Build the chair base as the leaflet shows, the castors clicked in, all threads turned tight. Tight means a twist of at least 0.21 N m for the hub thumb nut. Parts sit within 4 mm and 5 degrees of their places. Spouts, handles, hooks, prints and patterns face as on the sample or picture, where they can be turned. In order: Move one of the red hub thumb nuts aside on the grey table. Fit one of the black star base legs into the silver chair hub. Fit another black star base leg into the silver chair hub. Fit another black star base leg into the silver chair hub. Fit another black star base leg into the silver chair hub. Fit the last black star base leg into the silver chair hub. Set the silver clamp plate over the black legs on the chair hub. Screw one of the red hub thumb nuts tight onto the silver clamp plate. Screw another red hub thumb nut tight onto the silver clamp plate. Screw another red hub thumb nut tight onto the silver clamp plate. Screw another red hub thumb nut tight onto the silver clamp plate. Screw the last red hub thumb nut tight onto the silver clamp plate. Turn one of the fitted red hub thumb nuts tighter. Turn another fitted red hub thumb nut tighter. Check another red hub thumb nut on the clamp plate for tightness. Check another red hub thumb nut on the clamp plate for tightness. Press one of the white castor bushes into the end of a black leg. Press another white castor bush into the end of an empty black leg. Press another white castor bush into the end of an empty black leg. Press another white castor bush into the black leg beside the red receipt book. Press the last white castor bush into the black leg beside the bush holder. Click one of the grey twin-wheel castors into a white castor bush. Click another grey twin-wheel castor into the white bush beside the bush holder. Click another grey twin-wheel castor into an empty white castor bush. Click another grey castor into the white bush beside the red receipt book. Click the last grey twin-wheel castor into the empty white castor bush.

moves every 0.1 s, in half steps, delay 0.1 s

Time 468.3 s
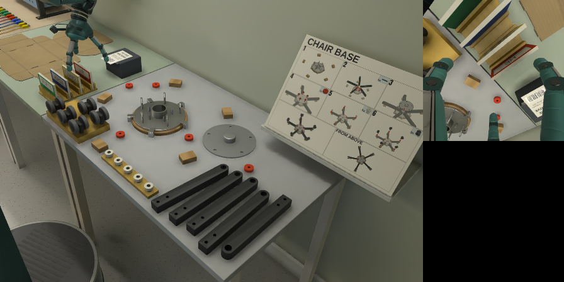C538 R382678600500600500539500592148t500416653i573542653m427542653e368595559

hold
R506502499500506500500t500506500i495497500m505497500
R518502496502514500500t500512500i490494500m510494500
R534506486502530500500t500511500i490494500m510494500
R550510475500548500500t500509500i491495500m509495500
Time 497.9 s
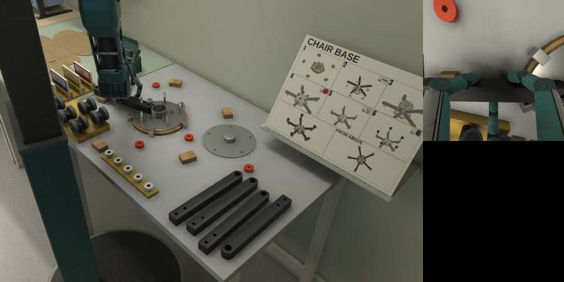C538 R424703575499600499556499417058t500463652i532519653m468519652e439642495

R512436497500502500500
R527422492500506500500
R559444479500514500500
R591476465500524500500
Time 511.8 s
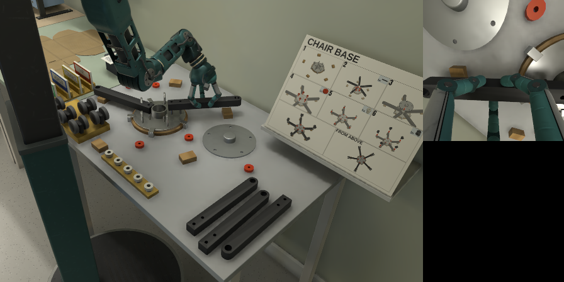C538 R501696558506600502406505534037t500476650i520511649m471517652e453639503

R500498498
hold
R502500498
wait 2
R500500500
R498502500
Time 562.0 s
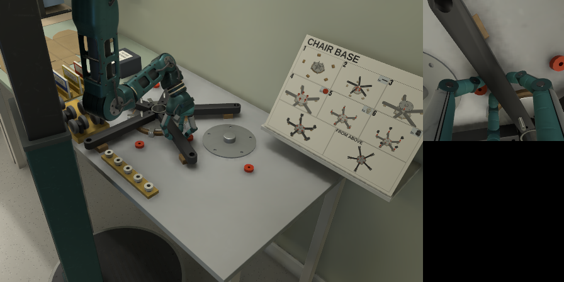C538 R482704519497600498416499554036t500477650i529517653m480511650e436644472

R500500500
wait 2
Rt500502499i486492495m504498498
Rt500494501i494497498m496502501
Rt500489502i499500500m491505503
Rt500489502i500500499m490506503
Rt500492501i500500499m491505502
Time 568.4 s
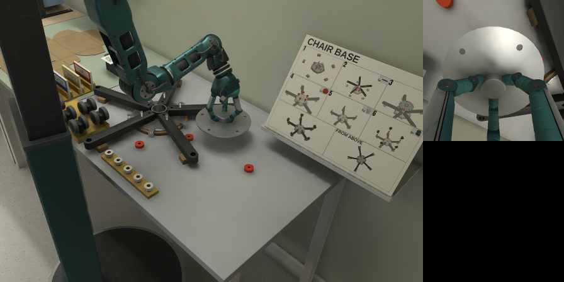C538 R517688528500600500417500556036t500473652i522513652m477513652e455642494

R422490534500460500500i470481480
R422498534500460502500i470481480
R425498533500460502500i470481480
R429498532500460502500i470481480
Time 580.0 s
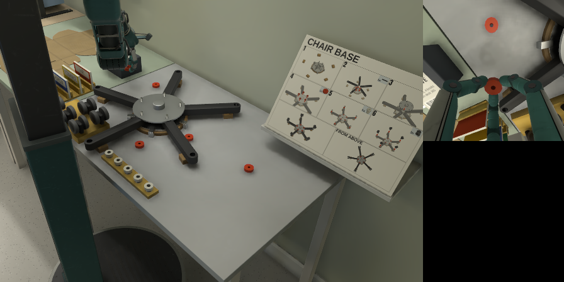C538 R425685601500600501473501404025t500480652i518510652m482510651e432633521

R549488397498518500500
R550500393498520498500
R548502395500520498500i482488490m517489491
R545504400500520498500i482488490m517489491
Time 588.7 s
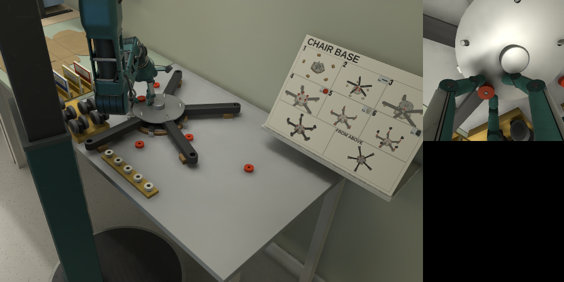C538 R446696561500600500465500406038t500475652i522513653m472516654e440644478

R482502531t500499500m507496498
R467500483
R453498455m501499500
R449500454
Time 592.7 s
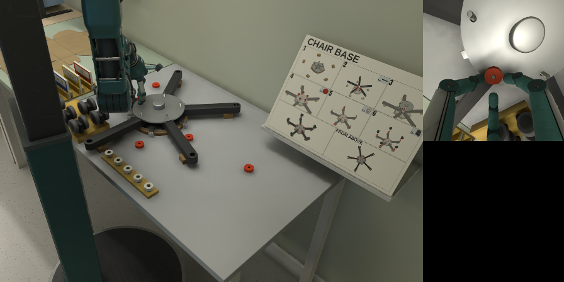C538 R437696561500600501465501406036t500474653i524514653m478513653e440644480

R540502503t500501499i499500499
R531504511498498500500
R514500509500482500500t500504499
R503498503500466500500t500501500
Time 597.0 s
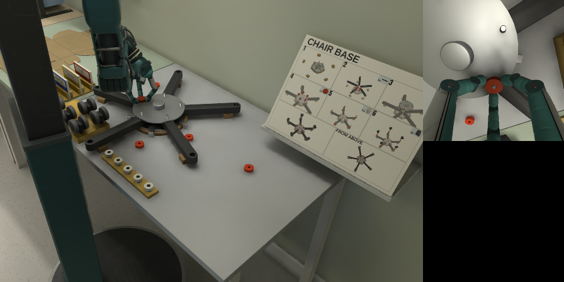C538 R443696563501600500403501523032t500476652i521512652m479512652e437641501

hold
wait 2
R500502500500494500500
R500502500500464500500
R500500500500430502500
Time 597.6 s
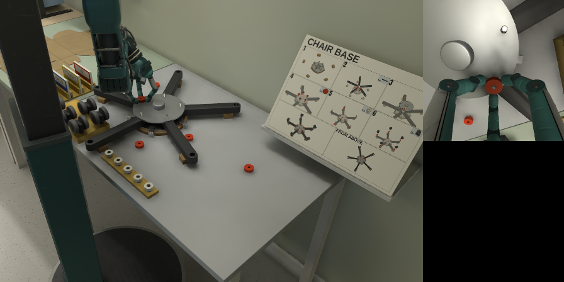C538 R443696563500600500402500518033t500475652i521512652m478513652e437641501

R500498498500414500500
R500498498500412500500
R500500500500412500500i501500500
R500500500502410500500i501501501
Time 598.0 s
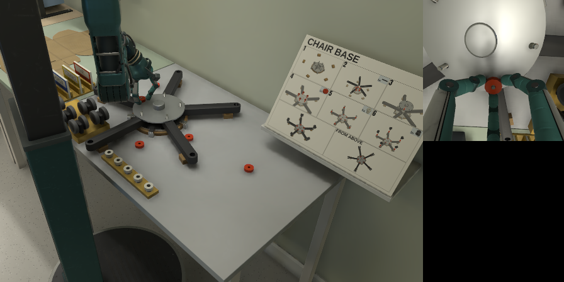C538 R443696562500600499410500457033t500475652i521512652m478513652e438643492

R500500500502410500500t500499501
R502500500500412500500
R502500500500412500500
R502500500502418500500
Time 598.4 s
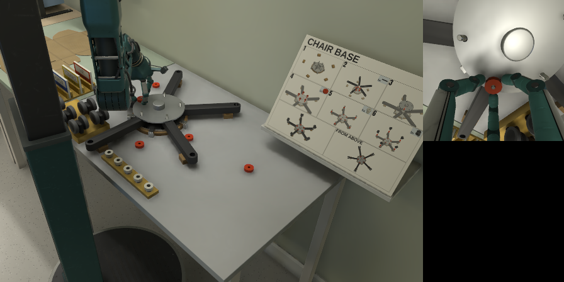C538 R443696562500600499455500411035t500474653i522513653m478513652e440644482

R502500500502448500500
hold
R500500500500496500500
hold
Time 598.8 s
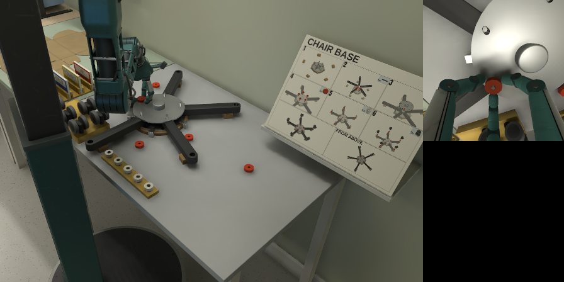C538 R443696562501600501484501401035t500474653i522513653m478513652e440644479

hold
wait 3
R498500498
hold
hold
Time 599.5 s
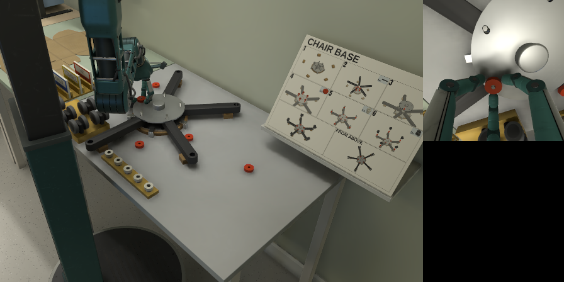C538 R443696562501600500485501401035t500474653i522513653m478513652e440644479

hold
Rt500506500i495497500m504498501
Rm508495501
Rt500506500i495497500m504498501
Rt500500499i499500499m503499499
Rt500514494i484491491m516491491
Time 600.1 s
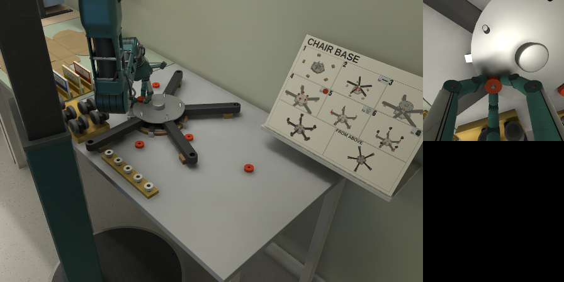C538 R442696562501600501485501401027t500478653i519511653m481511654e440644479

Rt500526486i470483479m529483479
Rt500534479i462478469m538478468
Rm537479469
Ri464479471m536479471
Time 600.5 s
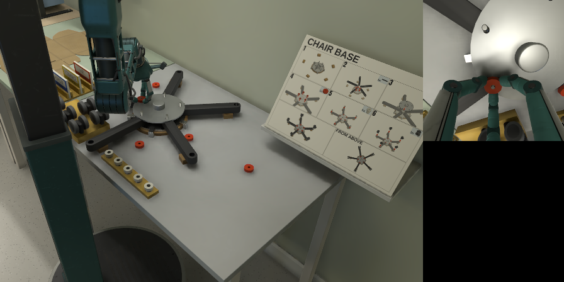C538 R442696562501600501485501401023t500479652i517510651m483510652e440644479

Rt500532480
R500498500500516500500i464479471
R500498500498542500500
R500498500498562500500
R500498500500574500500
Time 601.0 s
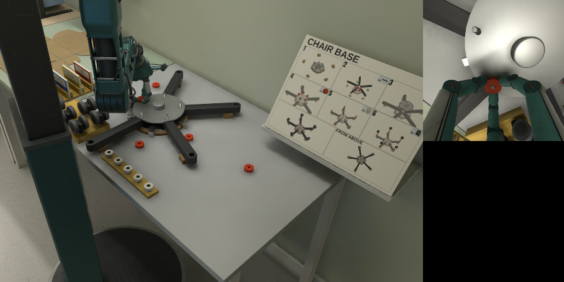C538 R442696562500600500465500406023t500479652i517510651m483510652e440644479

R500498500500582500500
R502498500500588500500
R502498500500590500500
R502498500500590500500
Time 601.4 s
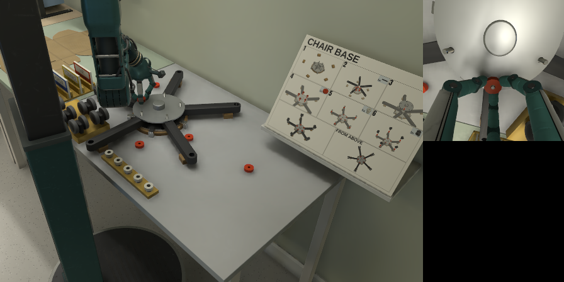C538 R442697562500600500418500442023t500479652i517510651m483510652e439644486

R502498500500586500500
R502498500500576500500
R502498500500568500500
R502498498498560500500
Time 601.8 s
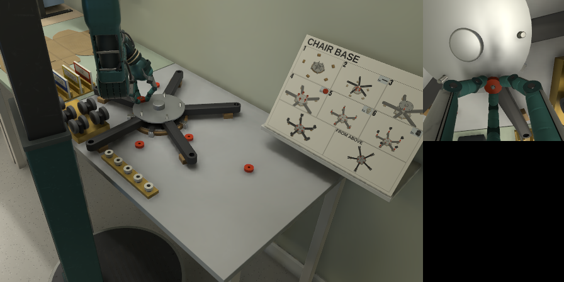C538 R442697562501600501400501497023t500479652i517510651m483510652e437643496

R502498498498542502500
R502498498498520502500i465479472m536478471
hold
R502498498500504500500
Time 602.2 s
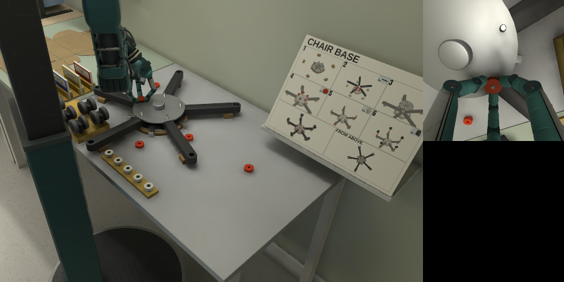C538 R442697563500600500402500521023t500479652i517510651m483510652e437641501

Rt500533480i465478472m535478471
Ri465478472m535478471
Ri465478472m535478471
Ri465478472m535478471
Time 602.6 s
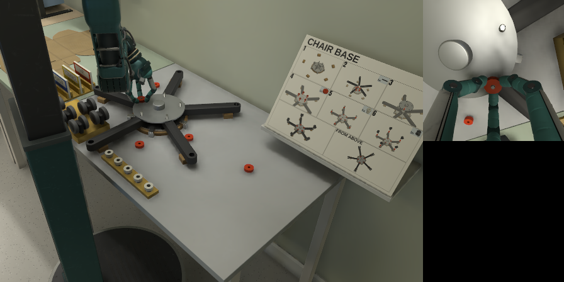C538 R442697563501600500402501522023t500479652i517510651m483510652e437641501

Ri465478472m535478471
Ri465478472m535478471
Rt500521489i477485486m523485485
Rt500504498i496497498m504497498
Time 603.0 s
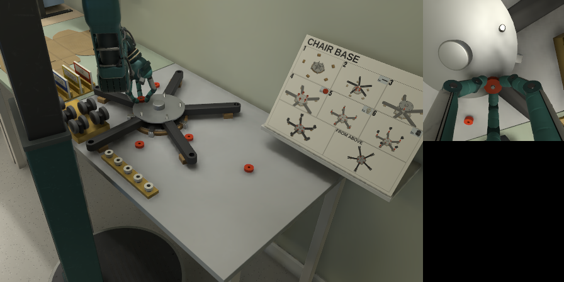C538 R442697563501600500402501522023t500479652i517510651m483510652e437641501

Rt500499500i501500500m499500500
R503498497500500502500t500499500
Rt500499500i501501500m499500500
Rt500498499i501501499m499500499
Rt500495499i505503499m496502499
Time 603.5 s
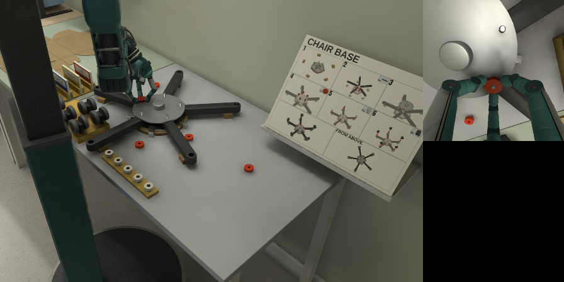C538 R443696562500600500403500522029t500477653i519511652m480512653e437641501

Rt500495500i506503500m495503499
Ri504502501
R498500500m498501501
hold
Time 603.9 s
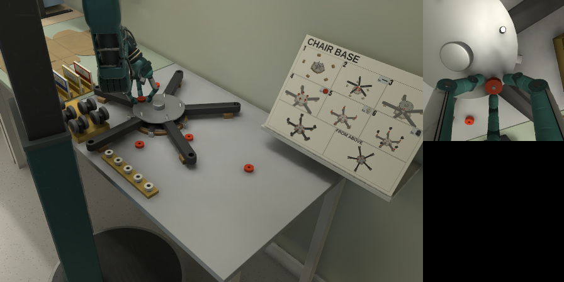C538 R443696562500600500403500522039t500472652i524514652m476514652e437641501

hold
R500498500500498500500
R500496500500492500500
R500486500500484500500
R500470500500476500500
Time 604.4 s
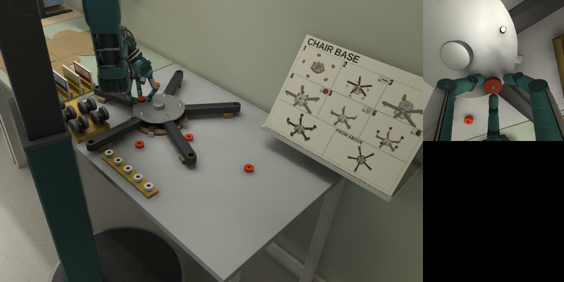C538 R443696562500600500402500520040t500472652i525514653m475514653e437642501

R502462508500470500500
R504466528500466500500
R507474550500464500500
R507486560500462500500
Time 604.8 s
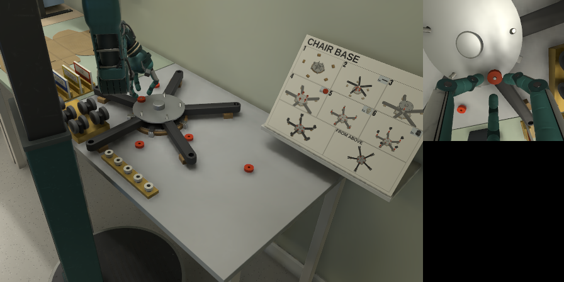C538 R443689565500600500400500499040t500472652i525514653m475514653e437642500

R508496562500462500500
R508500562500460500500
R509500559502460500500
R509500559502460500500
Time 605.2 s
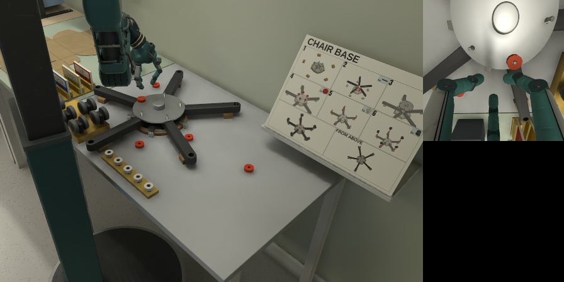C538 R445687578500600499404500471040t500472652i525514653m475514653e437639508

R507500560502462500500
R507500560502462500500
R507500560500460500500
R507498560500460500500
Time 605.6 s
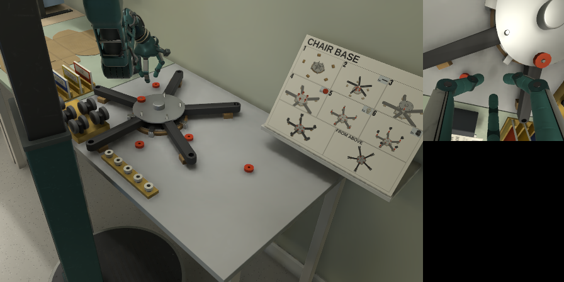C538 R446687591500600500417500444040t500472652i525514653m475514653e437636516

R509498559502460500500
R509500557502462502500
R508510556502464502500
R507532552502466500500
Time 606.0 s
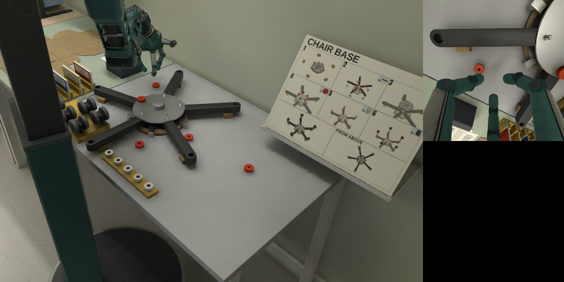C538 R448688603500600499437500423040t500472652i525514653m475514653e439632524

R505550540502474500500
R502550520500486500500
R499538506
R498520500
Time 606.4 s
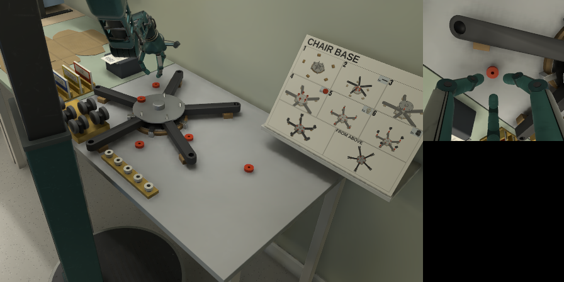C538 R449696612500600499453500412040t500472652i525514653m475514653e441627531

hold
hold
hold
hold
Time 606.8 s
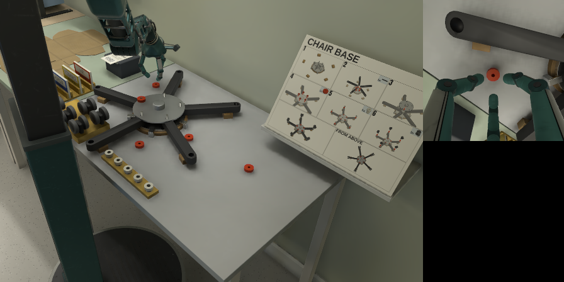C538 R449699612500600500453500412040t500472652i525514653m475514653e440627532

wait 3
R502500502500496500500
R502502502500492500500
R502516502500488500500
R500534500500488500500
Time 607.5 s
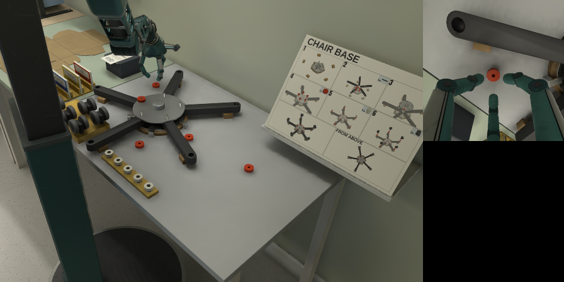C538 R449699612500600500455500411040t500472652i525514653m475514653e441627532

R500544500500492502500
R502544500
R502534500
R500520500502500500500
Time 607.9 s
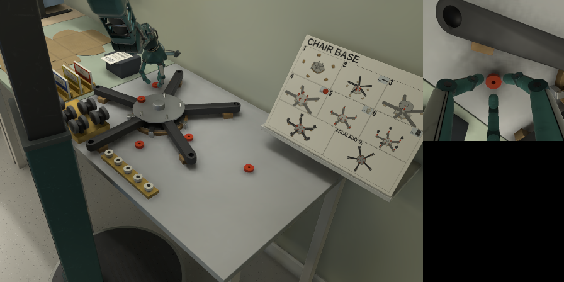C538 R449707612500600500461499408040t500472652i525514653m475514653e441625535

hold
hold
hold
Rt500505500i495497500m505497500
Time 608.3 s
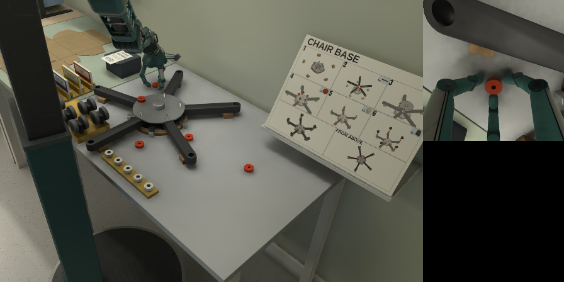C538 R449710612500600500461500408040t500472652i525514653m475514653e441623536

Rt500511500i490494500m510494500
Rt500507500i494497500m506497500
Rt500505498i493496497m507496497
Rt500509495i487492492m514492492
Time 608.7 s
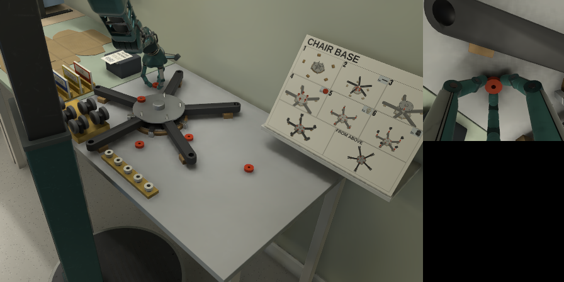C538 R449709612500600500461500408028t500478653i519511653m480511654e441624536

Rt500515492i480488488m521488488
Ri481489489m519489489
Rt500515493
hold
hold
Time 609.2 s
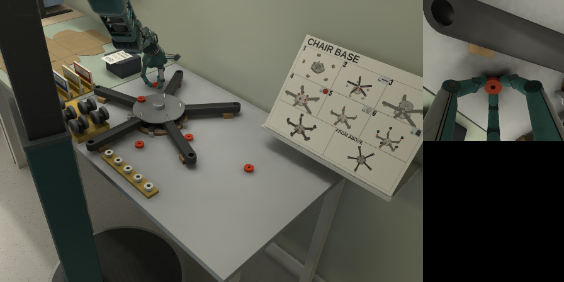C538 R449710612500600500461500408025t500479652i518510652m482510652e441624536

R500490500
R500478500
R500464500
R500450500
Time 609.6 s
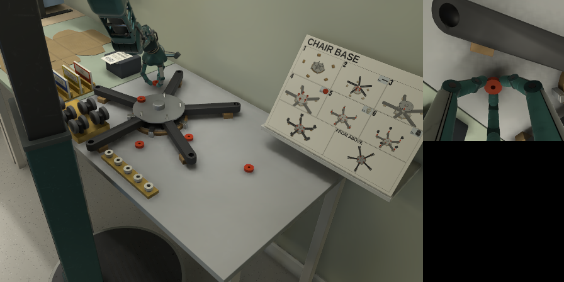C538 R449707612500600500461500408025t500479652i518510652m482510652e441625534

R502430498
R502418489500502500500
R509416469500506500500
R519426447500512500500
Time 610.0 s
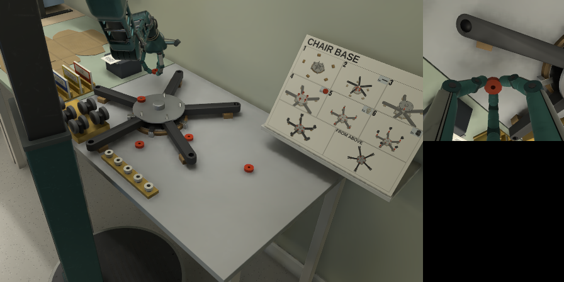C538 R450691611500600501460501409025t500479652i518510652m482510652e441629529

R528450424500518500500i483489490m518489490
R533476409500522500500
R535492400500524500500
R535500400500526500500
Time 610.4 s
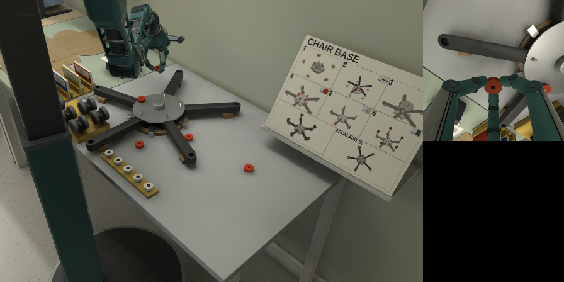C538 R456682594500600502448502415025t500479652i518510652m482510652e442637515

R532502407500524500500i483489490m518488490
R529504420500522500500i483489490m518488490
R519514447498516500500i483488490m517488490
R510522471498510500500i483488490m517488490
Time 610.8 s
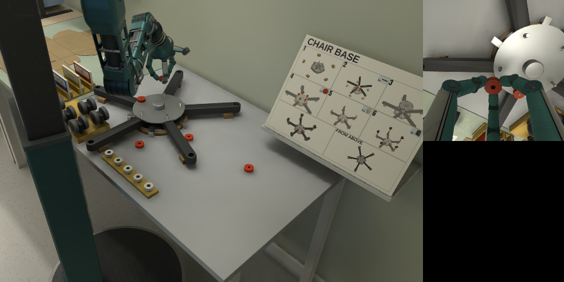C538 R462683575500600503434502425025t500479652i518510651m482510652e442642498

R504516489i483488490m517488490
Ri483488491m517488490
Ri483488491m517488490
Ri483488490m517488490
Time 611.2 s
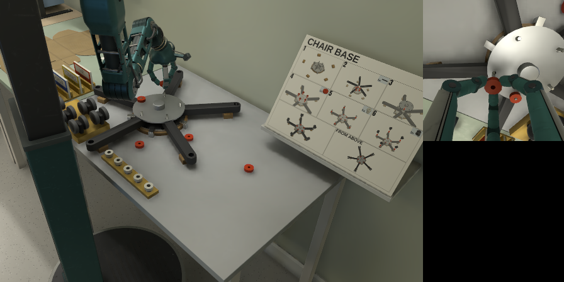C538 R463685573500600502432502427025t500479652i518510652m482510652e442643495

Ri483488490m517488490
Ri483488490m517488490
Ri483488490m517488490
Ri483488490m517488490
R500502500i483488490m517488490
R500512500i483488490m517488490
R500522500498500498500i483488490m517488490
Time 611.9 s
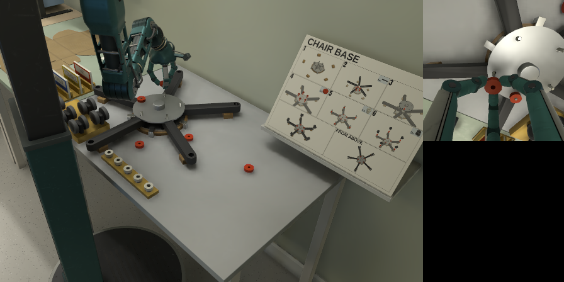C538 R463686573500600502432502426025t500479652i518510652m482510652e442643495

R500530500i484488490m517488490
R500532500i484488490m517488490
R500528500i484487490m517488490
R500522500i484487490m517487490
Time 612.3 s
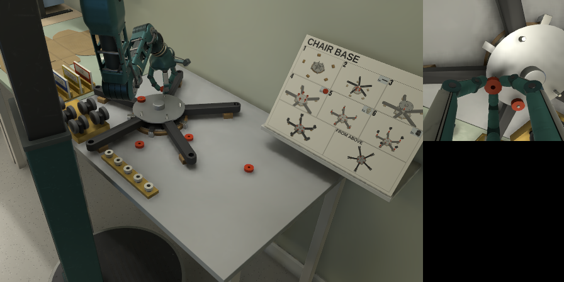C538 R463692573501600501432501426025t500479652i518510652m482510652e442643495

R500518500i484487490m517487490
R500516500i484487490m517487490
Ri484487490m517487490
R500502500i484487490m517487490
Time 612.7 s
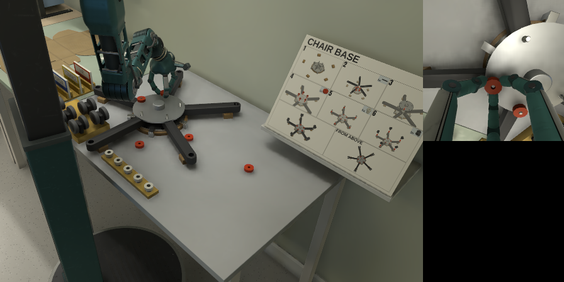C538 R463696573501600501432501426025t500479652i518510652m482510652e442643494

Ri484487490m517487490
Ri484487490m516487490
Rt500512495i488490493m513490493
Rt500504498i496496498m504497498
Rt500499500i501500500m499500500
Rt500499500
Rt500498500i501501500m499501500
Ri501501500m499501500
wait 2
